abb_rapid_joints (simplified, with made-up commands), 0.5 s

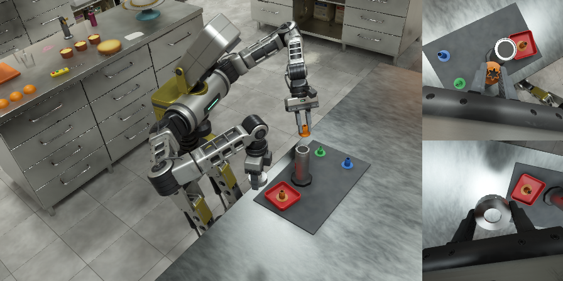R joints 113 52 -90 105 -72 104 -137, 410 -231 231, 0 0 -100, -21 98 0, 58. L joints 120 44 -105 113 -76 59 17, 449 78 214, 31 -39 -87, -78 -62 0, 21. Torso joints 436. Base. Camera 825 -1008 1157, -45 61 -65, 85 51 -12
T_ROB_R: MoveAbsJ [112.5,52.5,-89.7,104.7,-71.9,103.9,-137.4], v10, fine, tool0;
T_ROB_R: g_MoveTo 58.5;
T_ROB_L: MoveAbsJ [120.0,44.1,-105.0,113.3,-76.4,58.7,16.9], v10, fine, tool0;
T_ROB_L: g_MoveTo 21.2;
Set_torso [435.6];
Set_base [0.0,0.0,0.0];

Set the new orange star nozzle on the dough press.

T_ROB_R: g_MoveTo 48.5;
T_ROB_L: MoveAbsJ [120.2,41.2,-104.0,113.3,-75.2,58.4,16.6], v50, fine, tool0;
T_ROB_L: g_MoveTo 17.0;
Set_base [-0.1,0.0,0.0];
